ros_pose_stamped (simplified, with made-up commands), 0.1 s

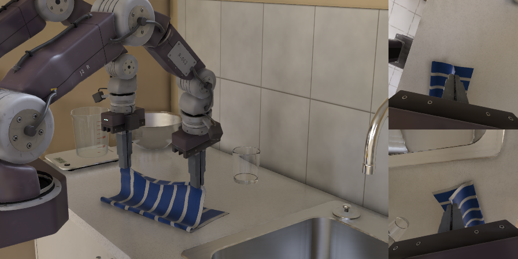R 546 -8 107, 15 20 -97, -97 -13 -18, 2. L 488 241 94, 0 0 -100, 98 20 0, 2. Camera -185 -1023 575, 56 79 -26, 81 -58 0
right_pose: {position: {x: 0.5464, y: -0.0075, z: 0.1067}, orientation: {x: -0.753, y: 0.646, z: 0.007, w: 0.125}}
right_gripper: {position: 0.0019}
left_pose: {position: {x: 0.4885, y: 0.2405, z: 0.0945}, orientation: {x: 0.632, y: 0.775, z: 0.001, w: 0.000}}
left_gripper: {position: 0.0017}

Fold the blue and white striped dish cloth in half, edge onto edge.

right_pose: {position: {x: 0.5488, y: -0.0070, z: 0.1048}, orientation: {x: -0.753, y: 0.646, z: 0.006, w: 0.125}}
right_gripper: {position: 0.0000}
left_pose: {position: {x: 0.4902, y: 0.2410, z: 0.0924}, orientation: {x: 0.631, y: 0.776, z: 0.001, w: 0.000}}
left_gripper: {position: 0.0000}
